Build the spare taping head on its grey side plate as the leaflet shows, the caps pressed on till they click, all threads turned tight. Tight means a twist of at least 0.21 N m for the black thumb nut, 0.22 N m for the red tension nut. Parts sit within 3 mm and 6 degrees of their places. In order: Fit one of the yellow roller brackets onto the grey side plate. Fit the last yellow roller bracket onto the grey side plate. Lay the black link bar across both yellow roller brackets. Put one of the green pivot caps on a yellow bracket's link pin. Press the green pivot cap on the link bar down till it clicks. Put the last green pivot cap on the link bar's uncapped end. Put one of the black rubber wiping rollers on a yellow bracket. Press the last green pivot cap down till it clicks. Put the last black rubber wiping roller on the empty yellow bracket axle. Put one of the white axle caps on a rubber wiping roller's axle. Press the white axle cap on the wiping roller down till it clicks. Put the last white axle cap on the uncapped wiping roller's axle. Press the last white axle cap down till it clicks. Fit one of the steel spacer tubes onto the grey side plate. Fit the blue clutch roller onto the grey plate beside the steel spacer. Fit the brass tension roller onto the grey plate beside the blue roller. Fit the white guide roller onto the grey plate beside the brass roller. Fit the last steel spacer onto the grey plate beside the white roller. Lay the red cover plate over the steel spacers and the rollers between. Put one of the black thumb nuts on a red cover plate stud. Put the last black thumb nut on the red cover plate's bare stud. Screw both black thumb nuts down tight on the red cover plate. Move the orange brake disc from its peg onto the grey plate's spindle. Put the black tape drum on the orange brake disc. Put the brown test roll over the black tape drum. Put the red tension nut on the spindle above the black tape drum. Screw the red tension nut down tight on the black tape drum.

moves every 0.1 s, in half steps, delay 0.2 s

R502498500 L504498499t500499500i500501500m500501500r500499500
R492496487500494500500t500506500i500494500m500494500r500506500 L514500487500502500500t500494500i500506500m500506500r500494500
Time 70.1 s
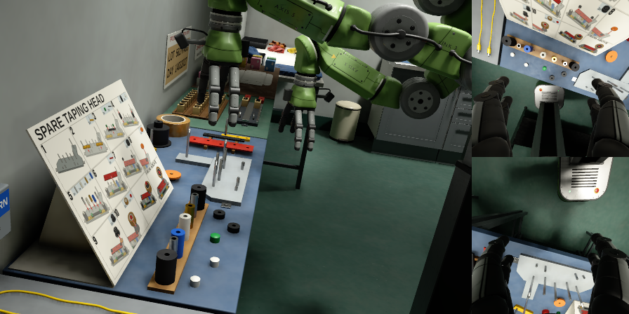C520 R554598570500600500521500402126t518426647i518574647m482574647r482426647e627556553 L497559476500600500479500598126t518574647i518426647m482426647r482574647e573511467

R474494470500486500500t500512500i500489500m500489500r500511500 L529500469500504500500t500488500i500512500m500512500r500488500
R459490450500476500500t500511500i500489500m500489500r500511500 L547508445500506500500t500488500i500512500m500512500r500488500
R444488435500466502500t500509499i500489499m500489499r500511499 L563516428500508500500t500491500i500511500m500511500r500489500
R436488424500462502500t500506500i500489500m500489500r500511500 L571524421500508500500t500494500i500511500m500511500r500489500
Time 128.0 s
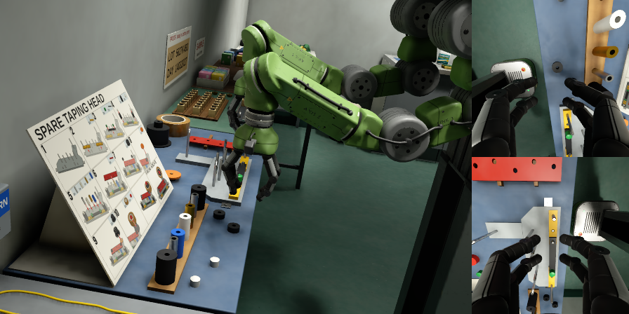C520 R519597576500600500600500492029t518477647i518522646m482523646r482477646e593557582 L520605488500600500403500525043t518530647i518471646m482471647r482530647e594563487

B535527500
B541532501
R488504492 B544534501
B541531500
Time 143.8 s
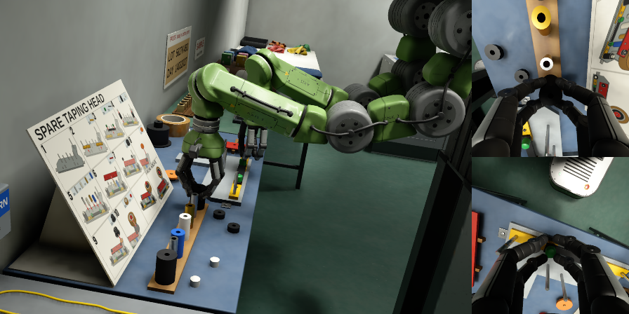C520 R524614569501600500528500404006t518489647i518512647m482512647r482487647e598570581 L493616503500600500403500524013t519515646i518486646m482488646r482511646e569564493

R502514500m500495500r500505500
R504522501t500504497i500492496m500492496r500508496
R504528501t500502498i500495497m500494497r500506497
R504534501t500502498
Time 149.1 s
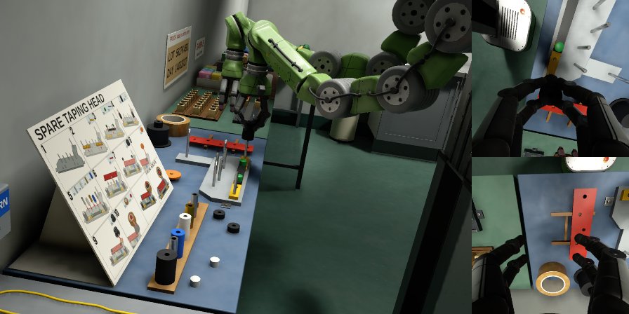C520 R506597638501600500488500401077t518454647i518547647m482546647r482454647e575550606 L522597586500600500401500486013t518515646i518486646m482488646r482511646e572558531

Li501516493m501513495r501488495
Li501516493m501513495r501488495
Li501516493m501513494r501488495
Li501516493m501513494r501488495
Li501516493m501513494r501488495
Li501516493m501513495r501488495
Li501516493m501513495r501488495
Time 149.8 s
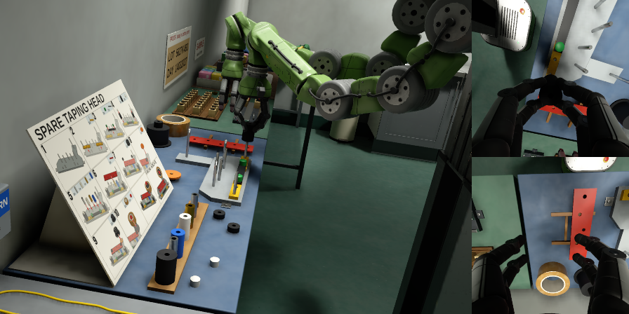C520 R506597638501600500488500401077t518454647i518547647m482546647r482454647e575550606 L522598586500600500401500486013t518515646i518486646m482488646r482511646e572558531

L502508498i501516493m501513495r501488495
L502524498i501516493m501513495r501488495
L502540498i501516493m501513495r501488495
L502552498i501516493m501513495r501488495
L501550496i501516493m501513494r501488495
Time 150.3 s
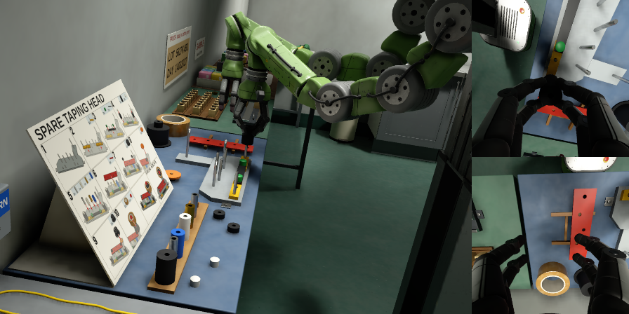C520 R506597638501600500488500401077t518454647i518547647m482546647r482454647e575550606 L522602586500600500401500486013t518515646i518486646m482488646r482511646e572560531

L501538496i501516493m501513494r501488495
L504522497i501516493m501513494r501488495
Li501516493m501513495r501488496
Li501516493m501513495r501488495
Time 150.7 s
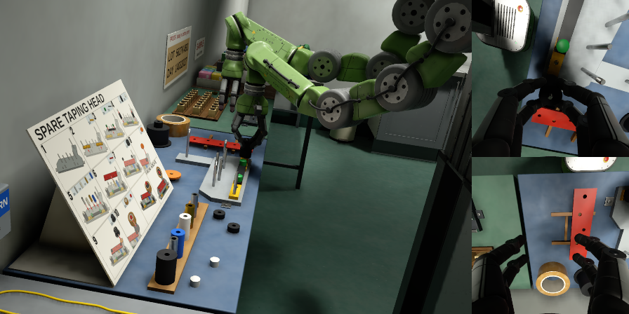C520 R506597638501600500488500401077t518454647i518547647m482546647r482454647e575550606 L522612586500600500401501486012t518515646i518486646m482488646r482511646e573563529

Li501516493m501513495r501488495
Li501516493m501513495r501488495
Lt500494498i501508497m501507498r501494498
L501498496500498500500t500501500i500501500m500501500r500500501
Li500499500m500499500r500501500
Lt500502500i500499500m500499500r500501500
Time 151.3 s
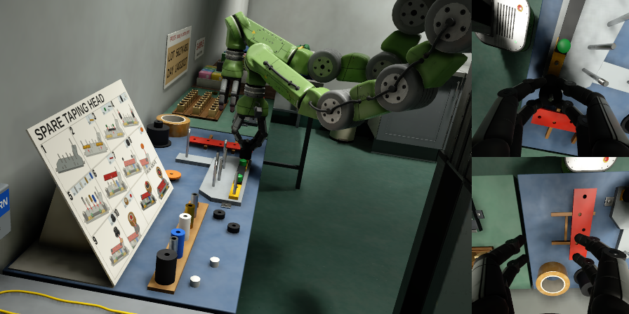C520 R506597638501600500488500401077t518454647i518547647m482546647r482454647e575550606 L523613586500600500401500486013t518515646i518486646m482488646r482511646e574564529

Li500498499m500498499r500502499
Lt500503500i500498500m500497500r500503500
Lt500509500i500491500m500489500r500513500
L502498498t500513500i500487500m500482500r500520499
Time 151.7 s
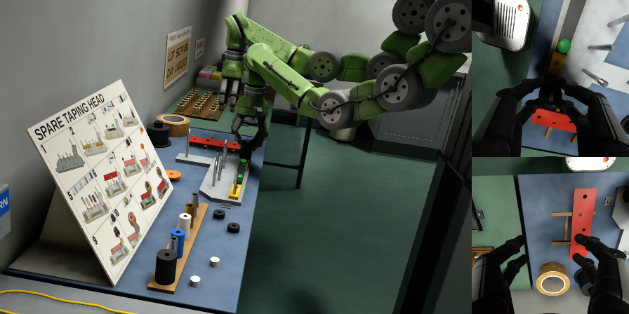C520 R506597638501600500488500401077t518454647i518547647m482546647r482454647e575550606 L522613586500600500401500485017t519517646i518484647m482486647r482513647e573564529

L502486498t500509500i500489500m500487500r500515500
L502466500500502500500m500493500r500507500
L501450496m500499500
L500442488
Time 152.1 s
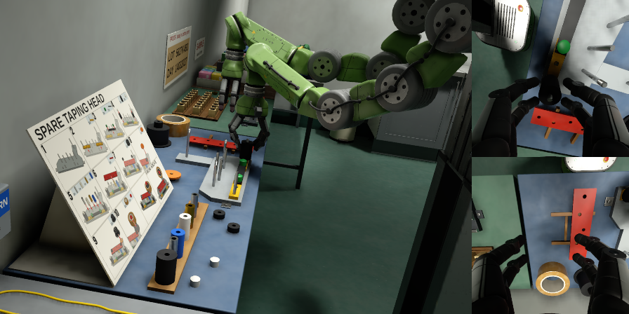C520 R506597638501600500488500401077t518454647i518547647m482546647r482454647e575550606 L522613586500600500401500485036t519527646i518475646m482474646r482526646e573564529

L496448464
L486460429
L479476402
L477486392
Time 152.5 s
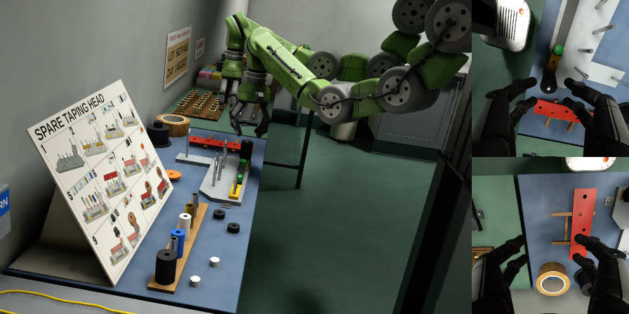C520 R506597638501600500488500401077t518454647i518547647m482546647r482454647e575550606 L522602584500600501401500486042t519529646i518471646m482470646r482530647e573561528

L476492388
L476496388
L477500390
L477502390
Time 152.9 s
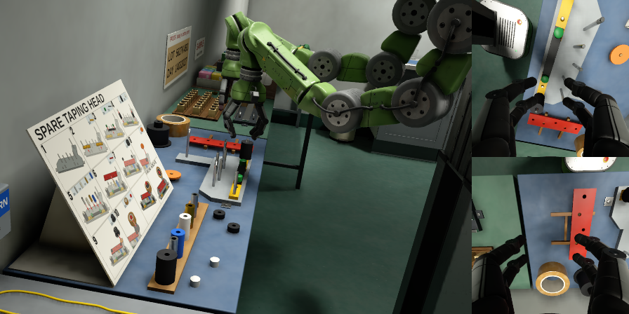C520 R506597637501600500488500401077t518454647i518547647m482546647r482454647e575550606 L516597561500600501401500486042t519529646i518471646m482470646r482530647e574562516

L477502390
L476502388
L476504388
L477504390
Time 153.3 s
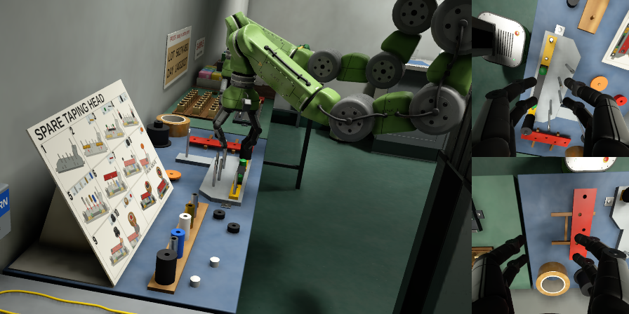C520 R506597638501600500488500401077t518454647i518547647m482546647r482454647e575550607 L511597538500600501401500486042t519529646i518471646m482470646r482530647e575562505

L477504392
L477504392
L477506392
L477508392
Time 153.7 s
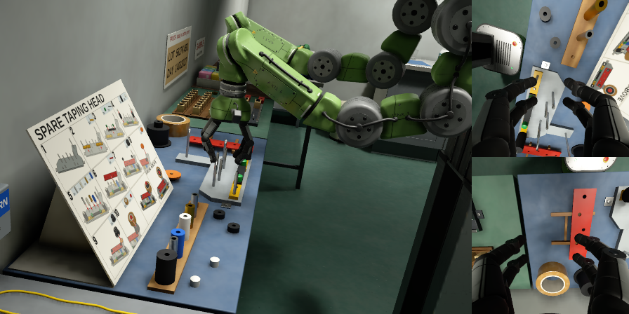C520 R506597638501600500488500401077t518454647i518547647m482546647r482454647e575550607 L506598517501600501401501486042t519529646i518471646m482470646r482530647e575562496

L477508392
L477506392
L477508394
L477508394
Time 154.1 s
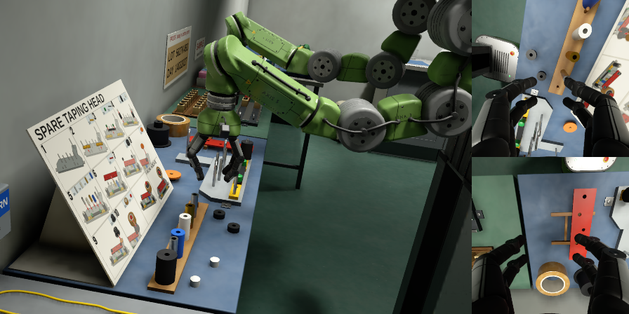C520 R506597638501600500488500401077t518454647i518547647m482546647r482454647e575550607 L499600491501600501401501486042t519529646i518471646m482470646r482530647e572561488

L477508392
L477510392
L477510394
L477512394
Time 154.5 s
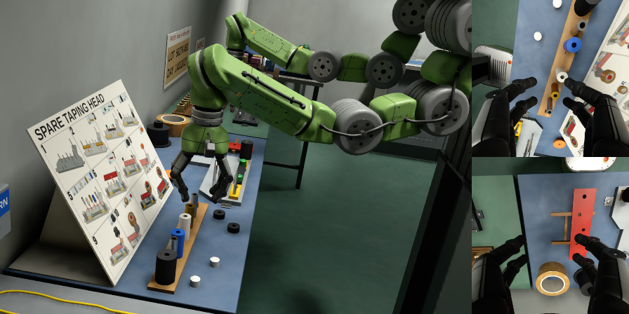C520 R506597637501600500488500401077t518454647i518547647m482546647r482454647e575550606 L493602467501600501401501486042t519529646i518471646m482470646r482530647e566560479

L478512398
L479514402
L482516418
L488516441
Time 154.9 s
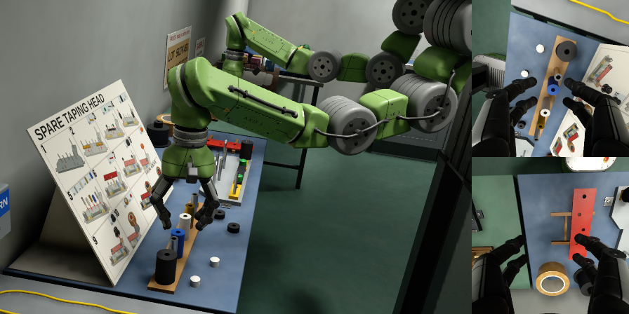C520 R506597637501600500488500401077t518454647i518547647m482546647r482454647e575550606 L488605444501600501401501486042t519529646i518471646m482470646r482530647e559557468

L494512467
L500504488
hold
hold
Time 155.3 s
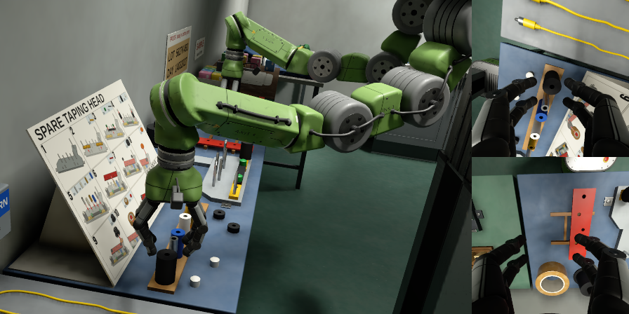C520 R506597637501600500488500401077t518454647i518547647m482546647r482454647e575550606 L484609430501600501401501486042t519529646i518471646m482470646r482530647e555553461

hold
hold
hold
hold
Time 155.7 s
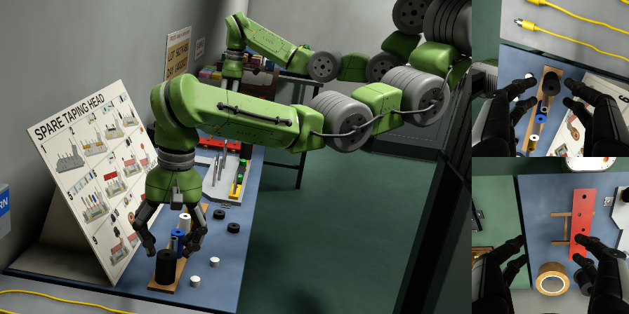C520 R506597637501600500488500401077t518454647i518547647m482546647r482454647e575550606 L484609430500600500401500486042t519529646i518471646m482470646r482530647e555553461

hold
L503498504
L503500506
hold
L502498502
hold
